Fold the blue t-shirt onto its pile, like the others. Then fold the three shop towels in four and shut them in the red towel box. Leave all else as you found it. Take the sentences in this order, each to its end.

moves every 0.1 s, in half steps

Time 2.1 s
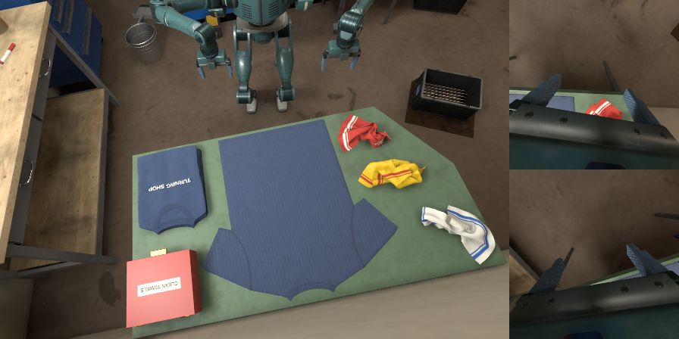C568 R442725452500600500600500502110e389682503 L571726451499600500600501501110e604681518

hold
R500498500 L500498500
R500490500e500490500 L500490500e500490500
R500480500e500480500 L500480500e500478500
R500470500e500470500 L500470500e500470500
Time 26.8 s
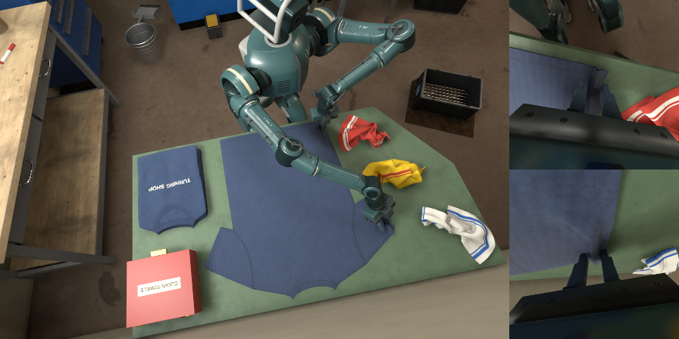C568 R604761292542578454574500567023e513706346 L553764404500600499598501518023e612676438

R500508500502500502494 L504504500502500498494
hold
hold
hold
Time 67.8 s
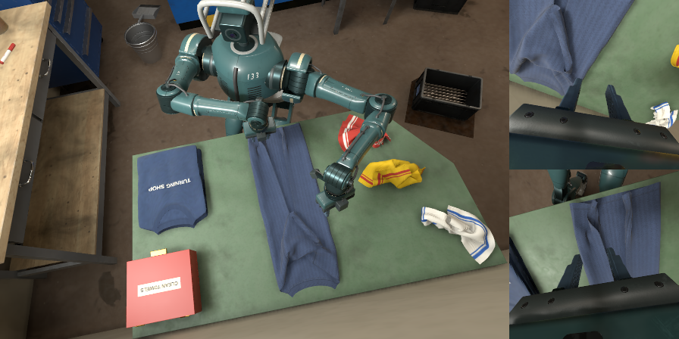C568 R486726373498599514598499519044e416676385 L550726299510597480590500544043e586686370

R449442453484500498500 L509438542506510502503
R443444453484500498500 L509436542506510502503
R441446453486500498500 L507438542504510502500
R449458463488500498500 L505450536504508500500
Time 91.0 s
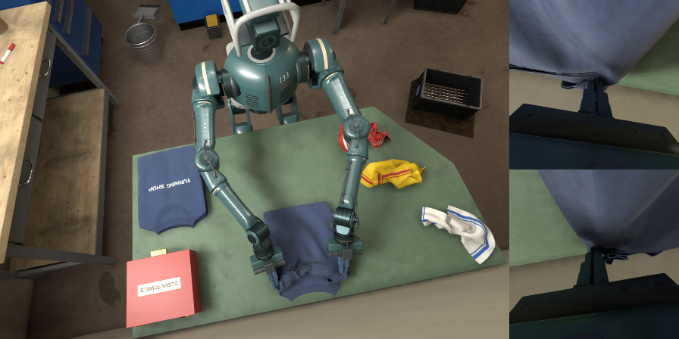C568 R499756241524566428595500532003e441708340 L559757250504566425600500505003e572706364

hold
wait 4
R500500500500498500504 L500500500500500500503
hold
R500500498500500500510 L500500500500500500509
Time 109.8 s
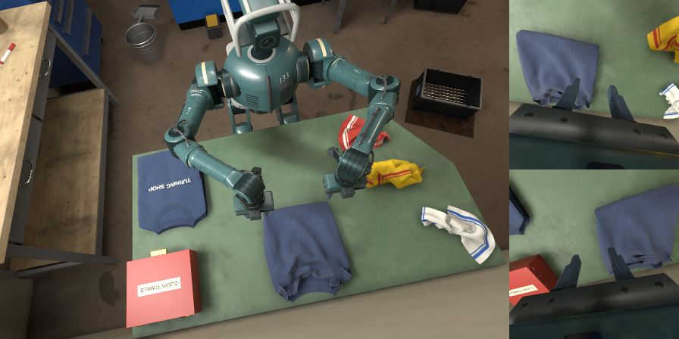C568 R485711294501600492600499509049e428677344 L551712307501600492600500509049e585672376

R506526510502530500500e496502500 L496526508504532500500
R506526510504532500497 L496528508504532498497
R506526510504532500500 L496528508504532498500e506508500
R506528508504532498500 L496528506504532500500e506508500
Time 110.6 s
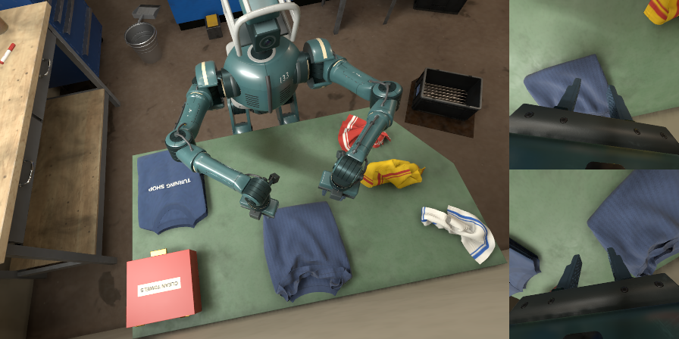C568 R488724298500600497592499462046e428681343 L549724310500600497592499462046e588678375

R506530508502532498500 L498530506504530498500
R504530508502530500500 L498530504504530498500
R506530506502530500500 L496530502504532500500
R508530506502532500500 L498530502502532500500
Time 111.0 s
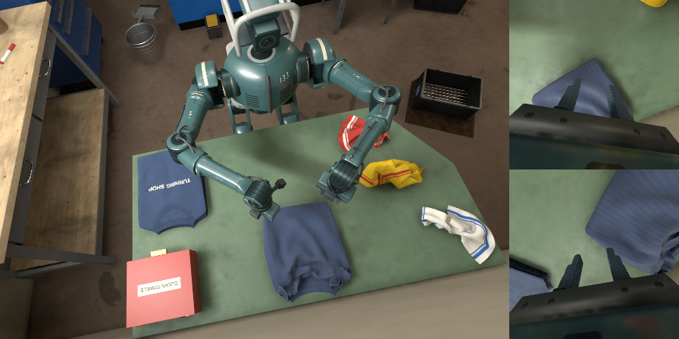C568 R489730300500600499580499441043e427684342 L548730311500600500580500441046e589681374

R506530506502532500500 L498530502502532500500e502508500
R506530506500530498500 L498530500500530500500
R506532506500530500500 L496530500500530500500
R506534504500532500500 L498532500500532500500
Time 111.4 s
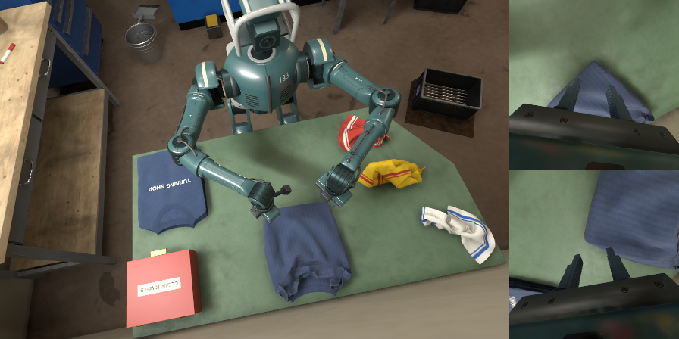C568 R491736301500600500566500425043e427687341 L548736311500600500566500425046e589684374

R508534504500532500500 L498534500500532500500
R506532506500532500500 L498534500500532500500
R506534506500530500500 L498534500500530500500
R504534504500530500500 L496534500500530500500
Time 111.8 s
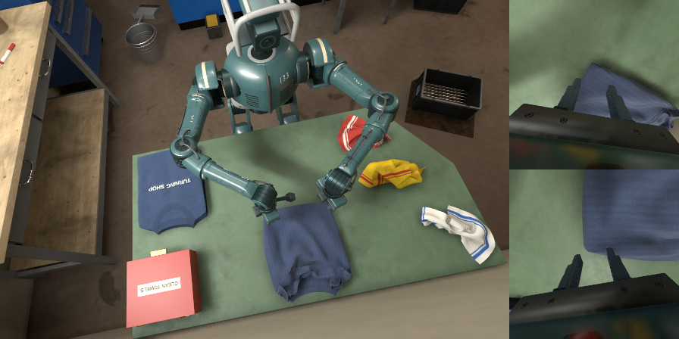C568 R492744302500600500546500411043e428690341 L547744312500600500546500411046e590689373

R506534502500532500500 L496534500500532500500
R506534504500530500500 L498532500500530500500
R504528504500524500500e502502500 L498526500500524500500
R504518502500516498500e500502500 L498518500500516500500
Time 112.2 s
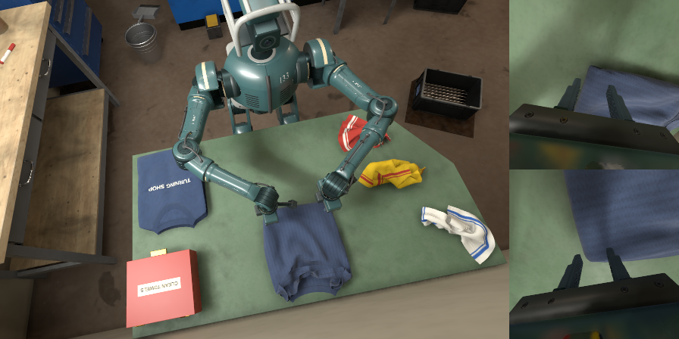C568 R493751303500600500524500403043e429692340 L547751312500600500524500403046e590692373

R502506500500508498500e498504500 L498510500500508500500
R500502500 L500504500
hold
hold
hold
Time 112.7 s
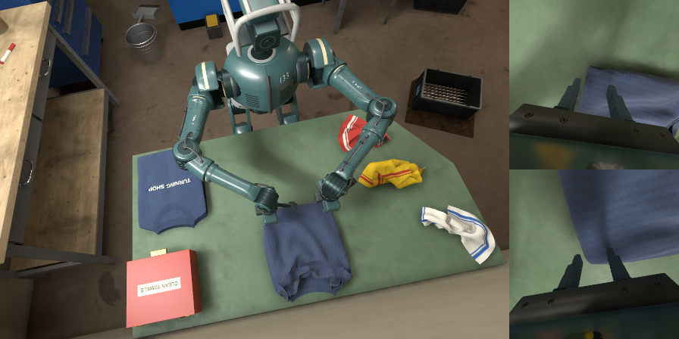C568 R494753303500600500519500402043e429692340 L547753312500600500519500402046e590693372

R498506500 L500506500
R496514502 L502512500
R494522502 L502522498
R492528504 L502528498e498504498
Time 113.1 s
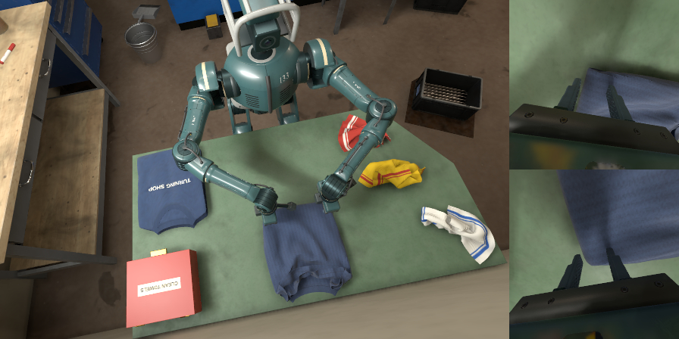C568 R493756304500600500519500402043e428694340 L547757311500600500519500402046e590695372

R492530504 L502530498
R492528502 L500528498
R494522502 L500524500
R496518502 L502518500
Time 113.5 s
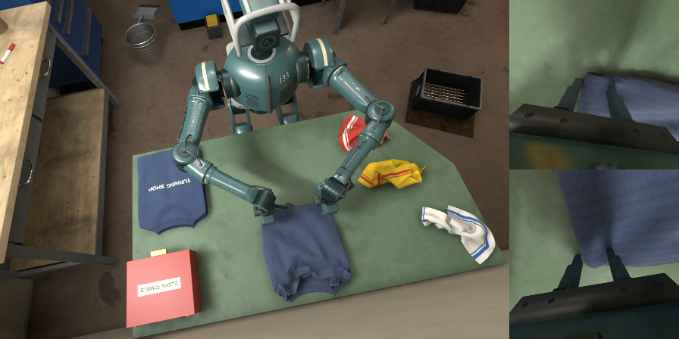C568 R492761304501600500519500402043e426696340 L547762311500600500519500402046e590696372

hold
R496508502
hold
hold
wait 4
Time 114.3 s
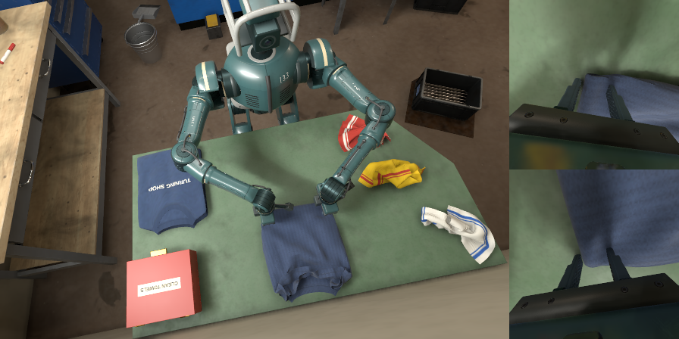C568 R491762304501600499519499402043e426696340 L547763311500600499519499402046e590697372

L500504500
L500506500
hold
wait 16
R498508500502500502494 L502504498502500500494
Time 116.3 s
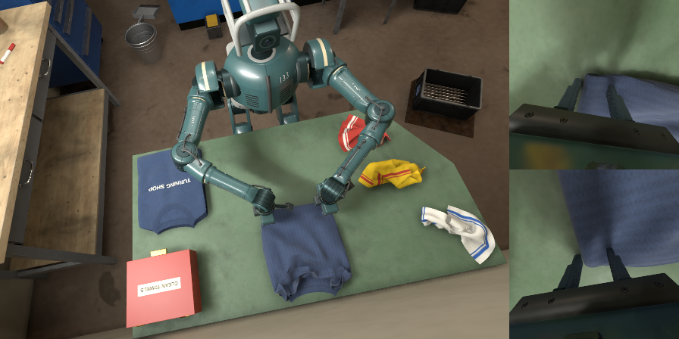C568 R491762304501600499519499402043e426696340 L547763311500600499519499402046e590697372

R498508498502500502488 L502504496502500500487
R498508498
R498508498502500502490 L500504498502500500490
R498508498
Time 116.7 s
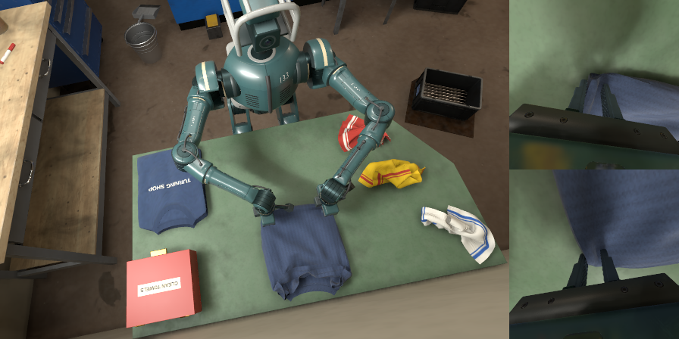C568 R492762303501600499519499402023e426696340 L547763310500600500519499402026e589697372

R498508498502500502494 L500506498502500500491
R498508498 L502506498
R498508498502500502493 L502504496500500500494
R498508498
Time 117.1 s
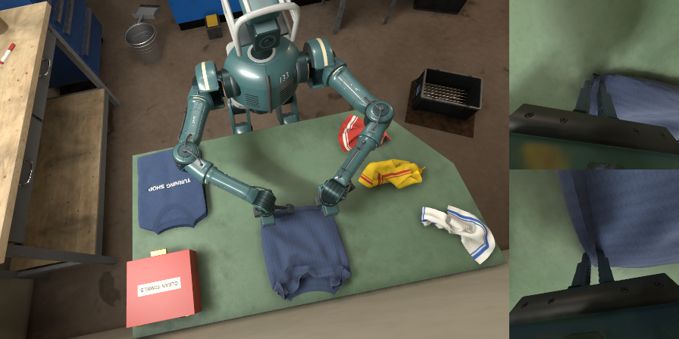C568 R492761303500600499519499402013e427696340 L548763310500600499519499402013e589697371

R500508496502500502493 L500506496502500500494
R500508494502500500493 L502506494502500500494
R500508494 L502504494
hold
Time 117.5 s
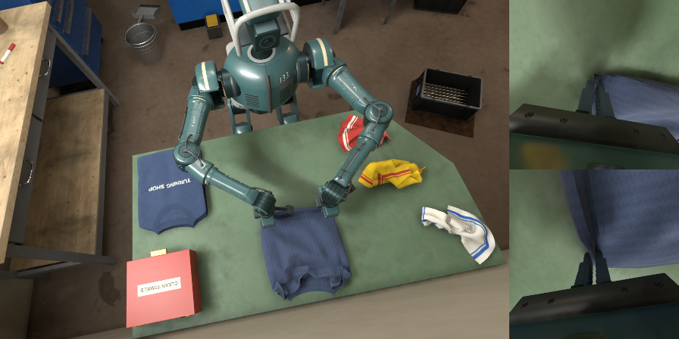C568 R492761302501600500519499402007e427697340 L548763309500600500519500402008e588697371

hold
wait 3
R500496496 L502492496
R500482492 L502478492
R502460488 L502458490
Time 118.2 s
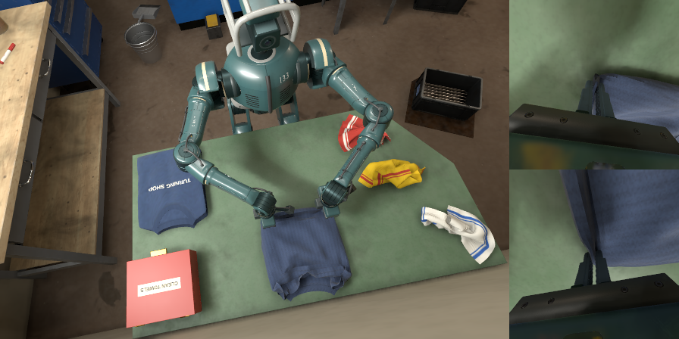C568 R492760301501600500519500402007e428696340 L548761308500600500519500402007e588697371

R502442488 L502442492
R502436490 L502436494
R502438492 L502438496
R500438496 L502438496e494468502
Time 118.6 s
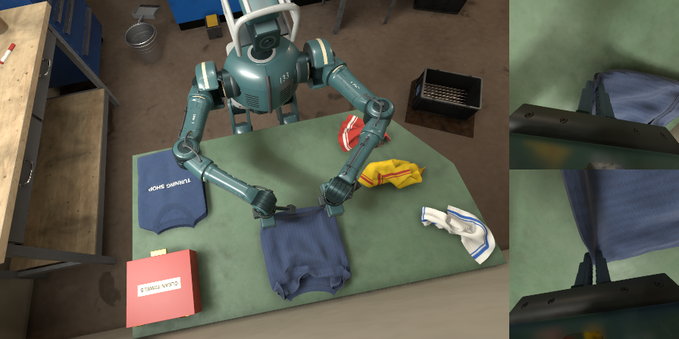C568 R492747299501600500519500402007e429690341 L548747307500600500519500402007e587691371

R500438498 L500438498e492466502
R500438498496500500500 L500440500496500498500e498464508
R500440500492502500500 L500440502492500498500e504468510
R498438504490502498500 L500440506490500498500
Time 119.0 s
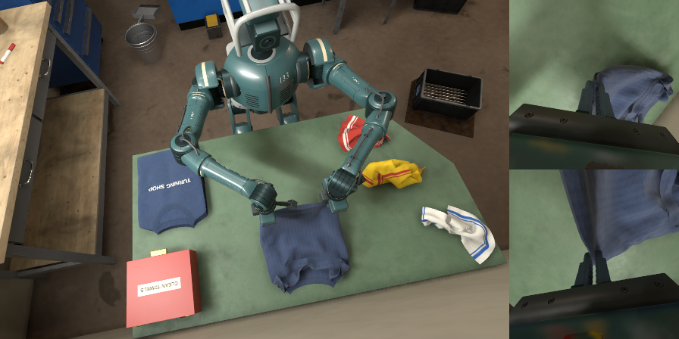C568 R492733299500600497519497402007e429683342 L548734306501600497519497402007e586684372

R498438508490500498500 L498440508490500498500
R498440510490500498500 L498440512490500498500
R496442512490500498500 L498440516490500498500
R494440516490500498500 L496440520490500498500
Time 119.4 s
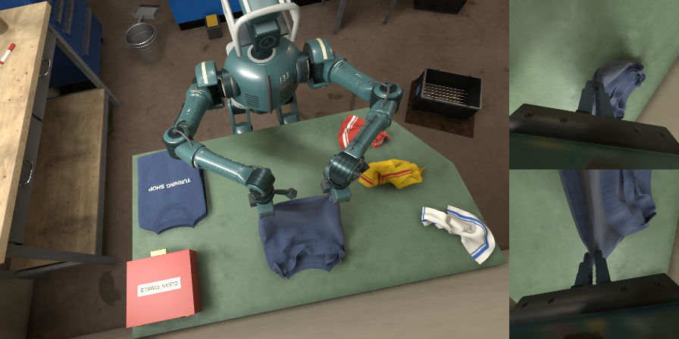C568 R492720301502599489519489402007e426677344 L548720309502599489519489402007e589678376

R496438520490500498500 L496442522490500496500e508466520
R496440522490500498500 L497442524490500496500e508464522
R495444524492500498500 L497442526492500498500e508470522
R494456520494500498500e486472516 L496454522494500498500
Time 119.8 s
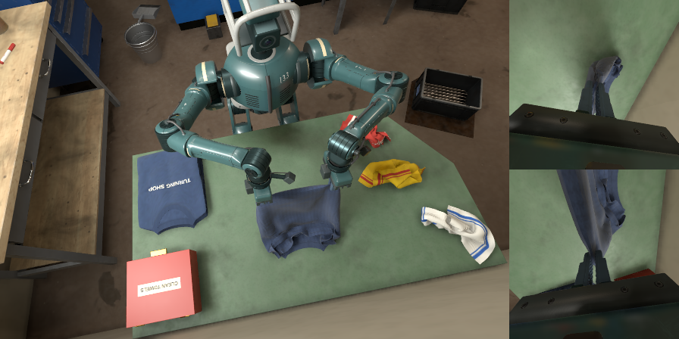C568 R491706306504598482518482403007e423670347 L547707314504598482519481404007e591671380

R496470514494500500500 L496470514496500498500
R498484508 L498486506498500500500
hold
hold
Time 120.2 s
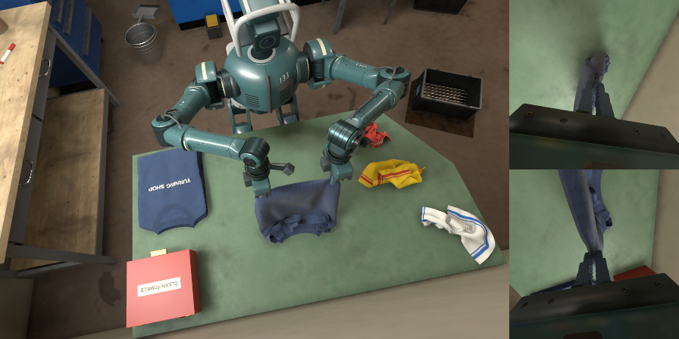C568 R490702308504598479518479404007e422667349 L546703316504598480519479404007e592669382

hold
hold
hold
R500496500 L500496500
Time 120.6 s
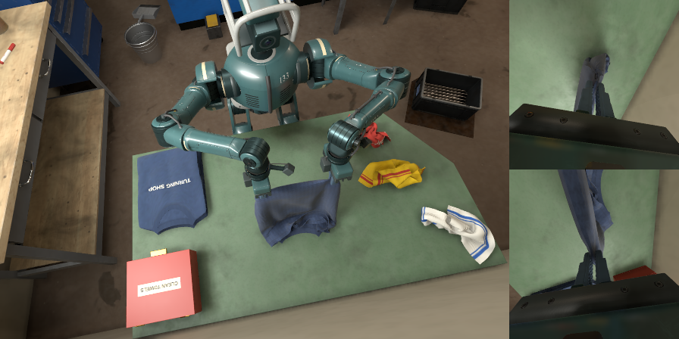C568 R490702308504598479518479404007e422667349 L546703316504598480518480404007e592669382

R498486500e498488500 L500486500e502486502
R498472500e498474500 L500472502e502470502
R500462500e498462500 L500462502e502462502
R500454500e500456500 L500452500e500458500
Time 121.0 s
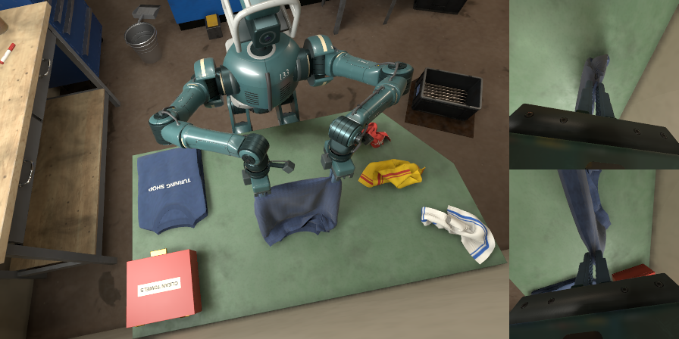C568 R490697308504598479518479404007e422662349 L546697316504598480518480404007e591664382

R500446500e502452502 L502446500e498452500
R500452500e500456502 L500452500e500454502
R500456500e500458500 L500456500e500458500
R500458500e498458500 L500458500e500458500
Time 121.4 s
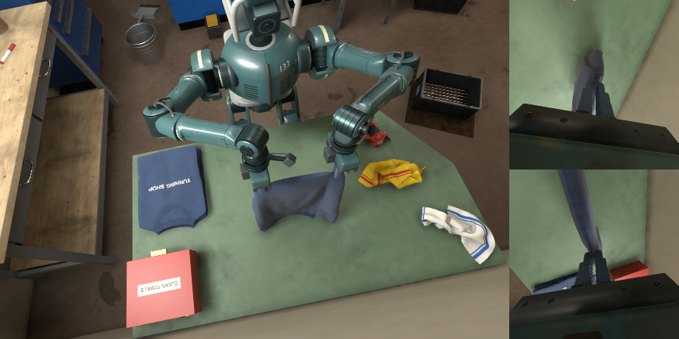C568 R490686308504598479518479404007e422652349 L546687316504598480518480404007e591654382

R500458500e498458500 L500458500e500458502
R500460500e498458500 L500460500e500458502
R498458500e498458500 L500458500e500458500
R498458500e498458500 L500456500e500458500
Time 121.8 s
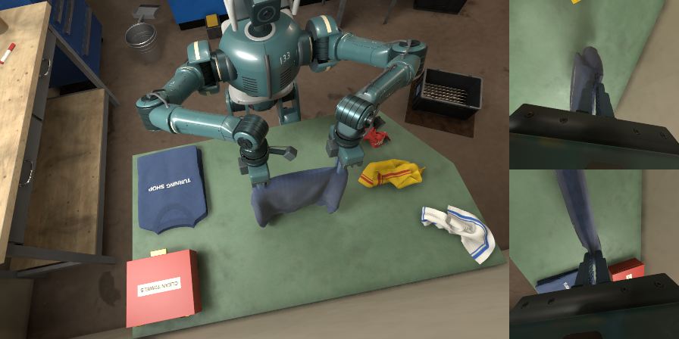C568 R490678308504598479518479404007e422643349 L546678316504598480518480404007e591644382

R500460500e498458500 L500458500e502458500
R500458500e500456500 L502458500e502458502
R500458500e498458500 L502460500e502458502
R500466500e496462500 L500468500e504462502
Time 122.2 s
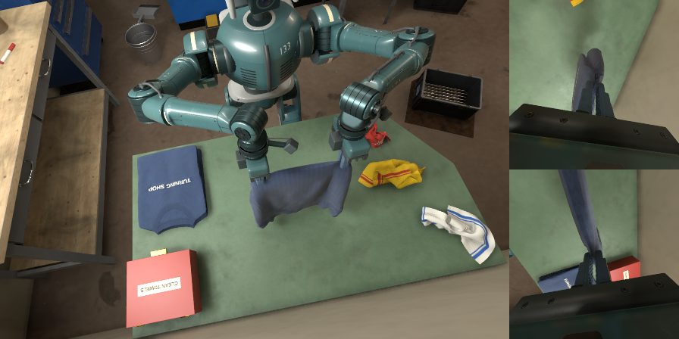C568 R490668308504598479518479404007e422633349 L546669316504598480518480404007e591635382

R500482500e496474498 L500480500e504474500
Re496490500
R500498498
hold
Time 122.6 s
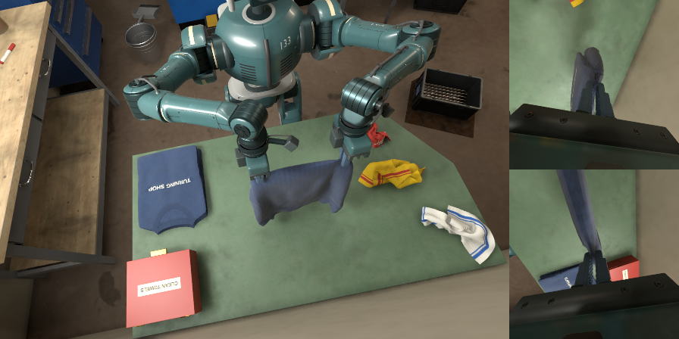C568 R490665308503598480518479404007e422630349 L546666316504598480519480404007e592632382

hold
hold
hold
hold
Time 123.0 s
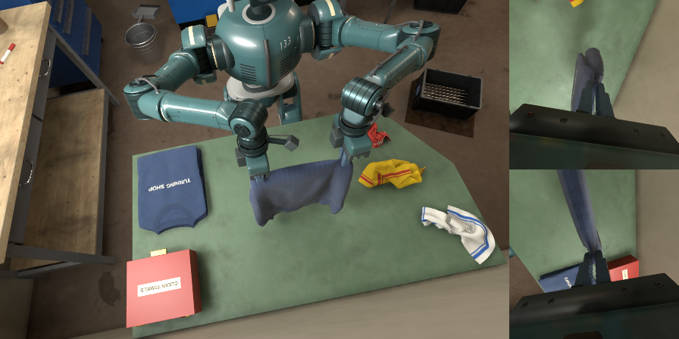C568 R490665308504598480518479404007e422630349 L546666316504598480518480404007e592631382

hold
hold
hold
hold
hold
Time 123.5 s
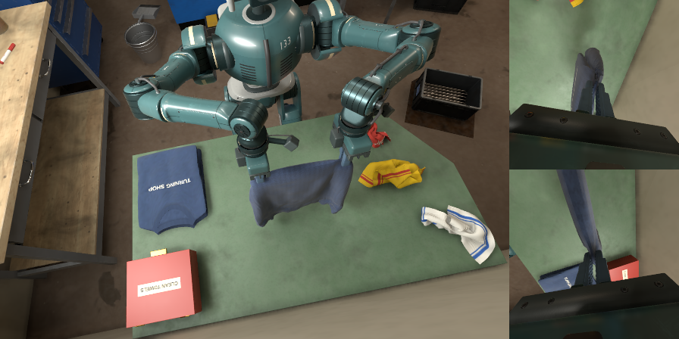C568 R490665308504598479518479404007e422630349 L546666316504598480518480404007e592631382

hold
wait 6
B498501497
B494505487
B488511474
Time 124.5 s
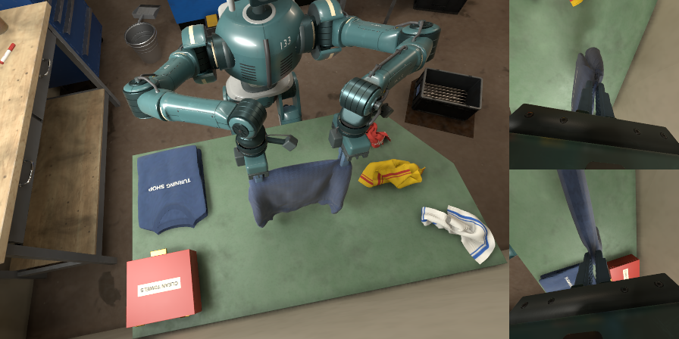C568 R490665308503598480518479404007e421630351 L546666316504598480518480404007e591631381

B483516460
B478521449
B475525440
B472528433
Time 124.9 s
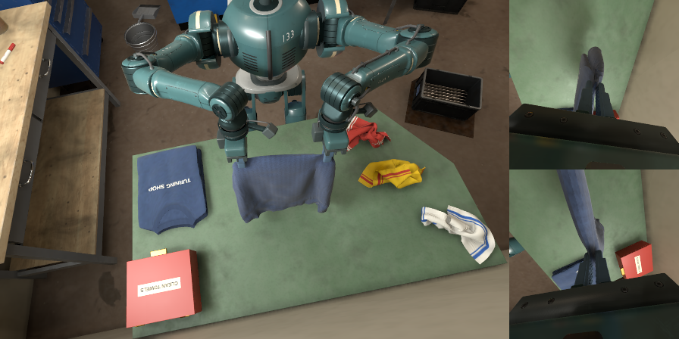C568 R476665321500598479502479402007e416630373 L533666320501598480502480402007e589631377

B471530428
B470531427
B471530428
R500500500 B472528433
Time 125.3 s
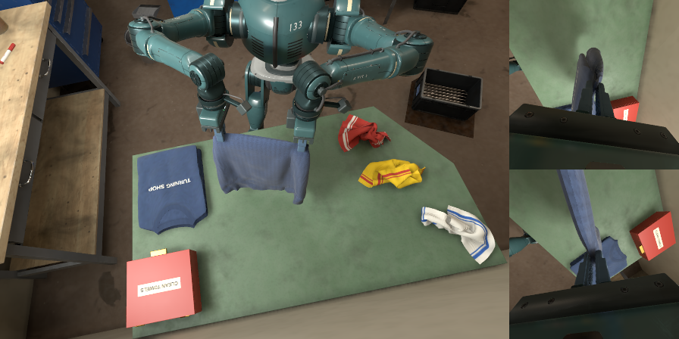C568 R462665342496598479481479404007e414630406 L517665329496598480481480404007e584631372

B475525440
B479521449
B483517459
B488511472
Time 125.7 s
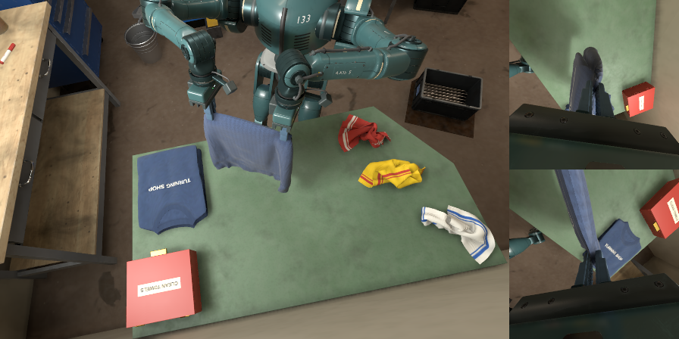C568 R455665359492598480466479408007e418630430 L507665337493598481466479408007e580631369

B494505486
hold
hold
hold
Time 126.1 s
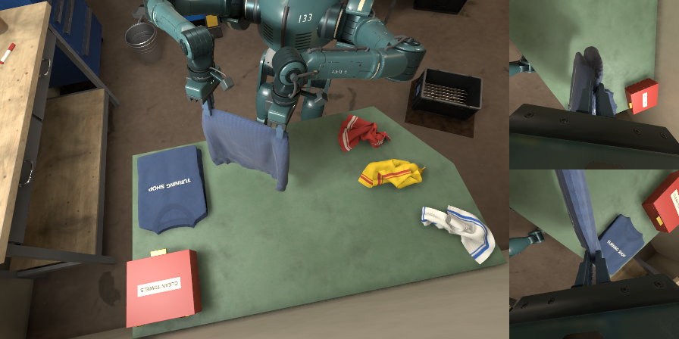C568 R454665362492598481463479409007e418630433 L505666338492598481463480409007e579631369

hold
hold
hold
hold
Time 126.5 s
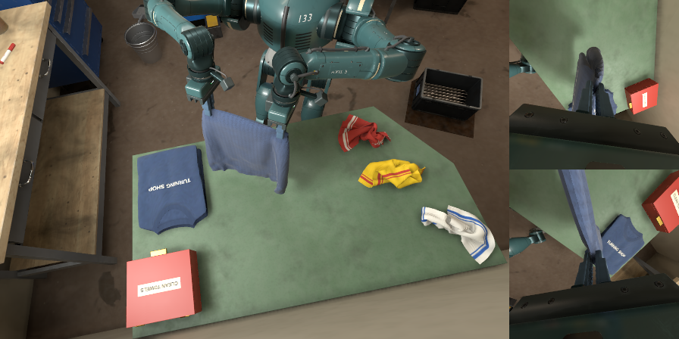C568 R454665362492598481463479409007e418630433 L505665338492598481463479409007e579631369

hold
hold
hold
hold
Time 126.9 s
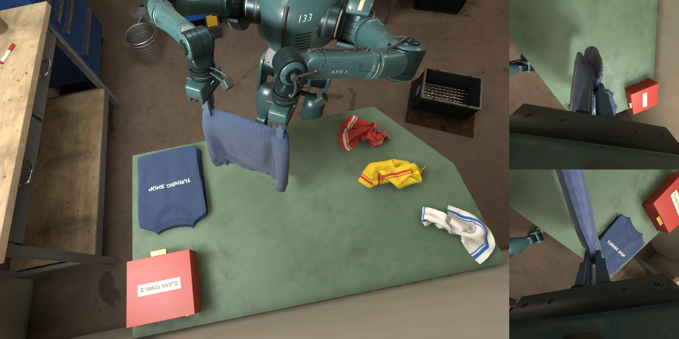C568 R454665362492598481463479409007e419630433 L505665338492598481463480409007e579631369

R498500502500504500500 L494500496498504500500
R494502506498508498500 L488502492496508500500
R490502510496514496500 L480502486492514500500
R488504512496518496500 L472502481488518500500
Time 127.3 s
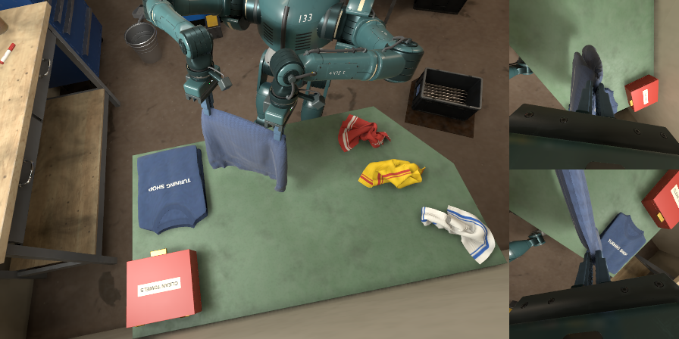C568 R453665363492598480459479411007e417630435 L504666337491597479460478411007e577632368

R486504512496520496500 L470504481488518500500
R488504512496520496500 L468504481488520500500
R488504512496518496500 L468504481488520500500
R488504512496518496500 L468504483488520500500
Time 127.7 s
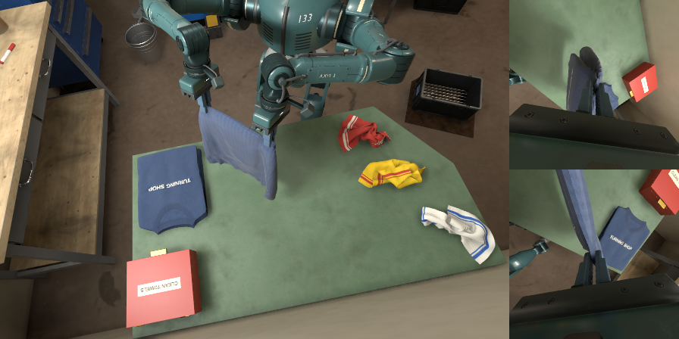C568 R450666366492597478445477420007e413631438 L496667332487595471446469422007e573633368

R490504510496520496500 L468504483488520500500
R490504510496520494500 L466504483488518500500
R490504510496520494500 L464504483488518500500
R490504510496520494500 L466504483488520498500
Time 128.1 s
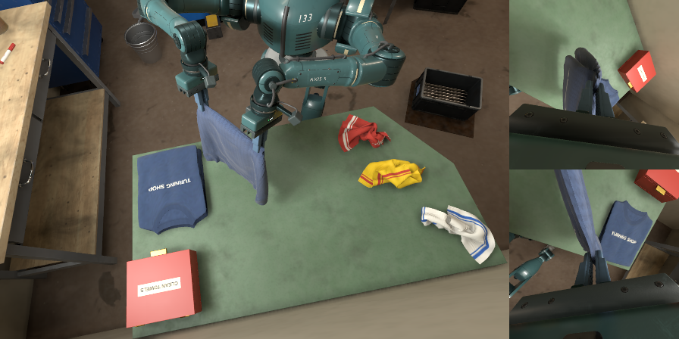C568 R448667368492597476432477430007e411632442 L488668328483592465435463433007e568634368

R492506510496518494500 L464506483488520498500
R492506508494518494500 L464506483486518500500e478500502
R492506508494520494500 L462506485486518500500
R492504508496520494500 L464502485486518498500
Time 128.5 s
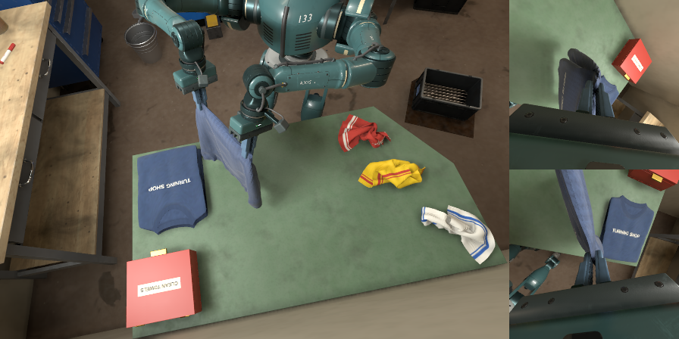C568 R446669370493596473423478440006e408633445 L481669325479589460427458446007e562635368

R494504508496520494500 L462504487486518498500
R492504506496520494500 L462506487488518500500
R494504506496518494500 L462506487488518498500
R494506504496518494500 L460504487486518498500
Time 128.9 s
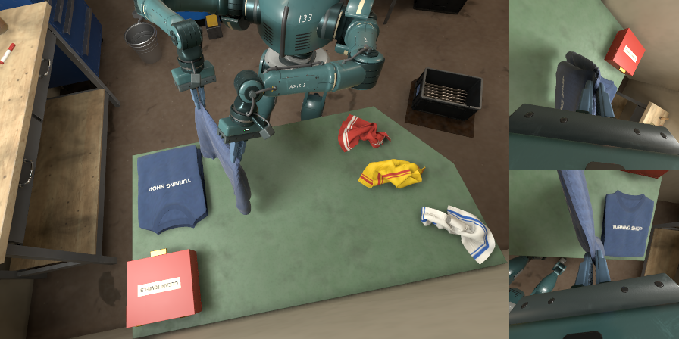C568 R445670371493595471413480454006e406634447 L471671322473585454419454462007e557637368

R494506504496520494500e494498512 L460504489484518498500
R494506504496520492500 L460506491484518498500
R496504504496518492500 L460506489486518498500
R496504504496518492500 L460506489486518498500
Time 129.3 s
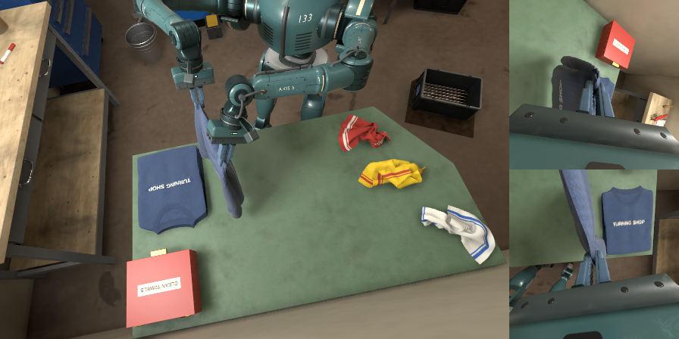C568 R443671372494595469407484468006e405634450 L462672319468580449414453479007e551639369

R496504502494520492500 L460504489486516498500
R496504502496520494500 L460504491486516498500
R496504502498514496500 L468504495488514498500
R498502500498510496500 L478502494490508498500
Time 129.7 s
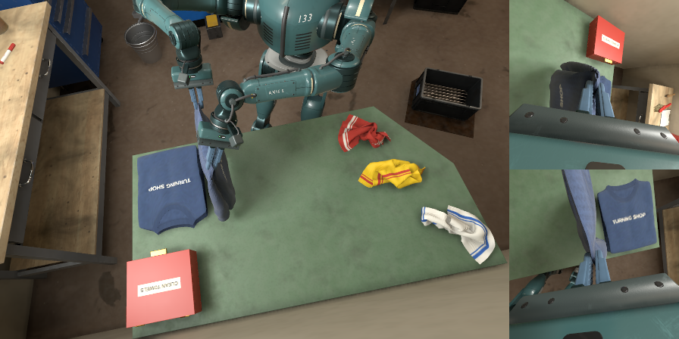C568 R442672373494594467403487481006e403635451 L454673317463576446412453494007e545641371

L490500496494504500500
R500500502
hold
L500498500
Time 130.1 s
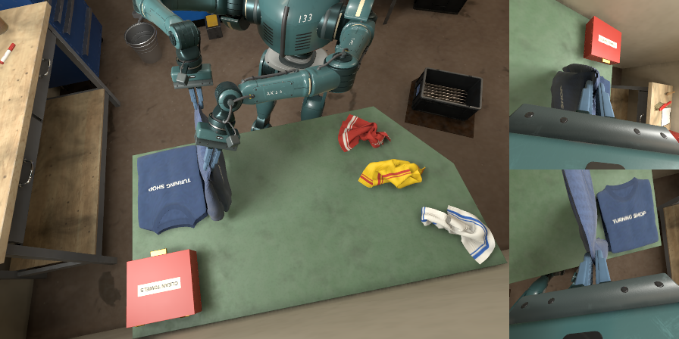C568 R442673373494594467402488484006e403635452 L453673317462574445412453497007e544641371

hold
hold
hold
hold
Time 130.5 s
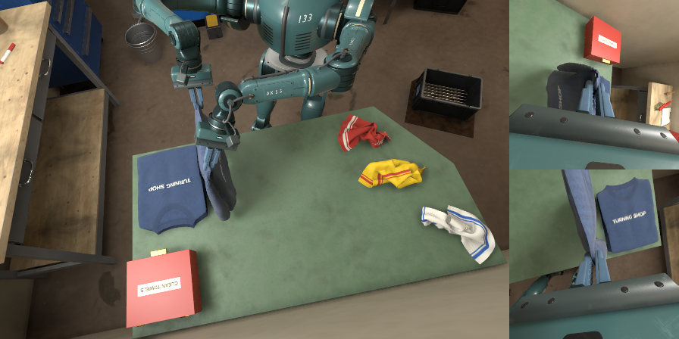C568 R442673373494594467402488483006e403635452 L453673317462574445412453497007e544641371

hold
hold
hold
hold
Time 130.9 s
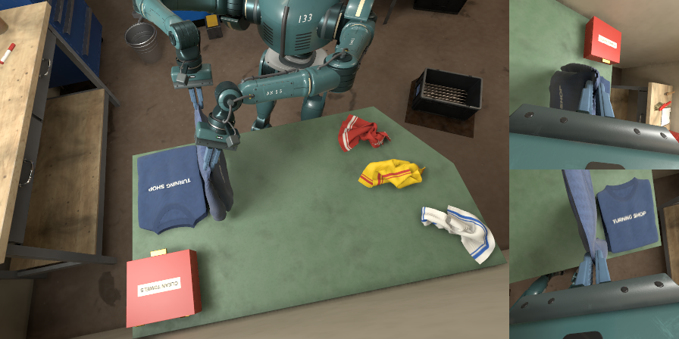C568 R442673373494594467402488483006e403635452 L453673317462574445412453497007e544641371

hold
hold
hold
hold
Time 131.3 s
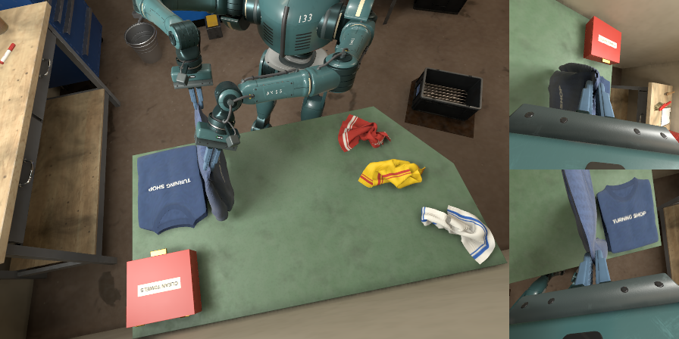C568 R442673373494594467402488483006e403635452 L453673317462574445412453497007e544641371

hold
hold
hold
hold
hold
